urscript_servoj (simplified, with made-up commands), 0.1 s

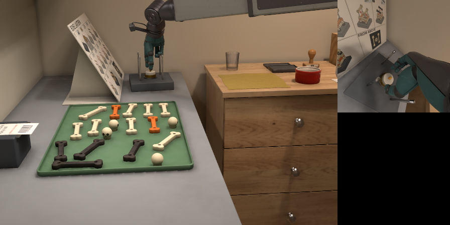R joints 14 82 251 -26 -59 55, 821 -243 81, -1 8 -100, 51 -86 -7, 47, tips 15 17 122, 23 79 123, 6 78 123, -8 31 78, -18 32 71. Torso joints 709. Base. Camera 110 1231 431, 38 -87 -31, -92 -39 -2
servoj([0.2375, 1.4322, 0.251, -0.4487, -1.0354, 0.9633])
rq_move(127)
set_thumb([0.015, 0.017, 0.122])
set_index([0.023, 0.079, 0.123])
set_middle([0.006, 0.078, 0.123])
set_ring([-0.008, 0.031, 0.078])
set_little([-0.018, 0.032, 0.071])
set_torso([0.709])
set_base([0.000, 0.000, 0.0000])

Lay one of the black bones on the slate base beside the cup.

servoj([0.2363, 1.4976, 0.245, -0.4333, -1.0960, 0.9329])
rq_move(131)
set_thumb([0.015, 0.018, 0.122])
set_middle([0.006, 0.076, 0.123])
set_little([-0.018, 0.033, 0.070])
set_base([0.000, 0.000, -0.0001])
